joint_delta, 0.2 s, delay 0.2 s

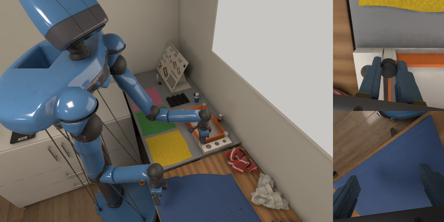R joints 6 -16 130 0 -114 -6, 320 -240 84, 0 0 -100, 0 100 0, 94. L joints -10 22 83 0 -105 24, 561 128 76, 0 0 -100, -24 97 0, 25. Torso joints 783. Base. Camera 434 -691 1133, -8 71 -70, 100 7 -4

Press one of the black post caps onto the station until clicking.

R500502498500499500500 L500500489500510500476 B500500500
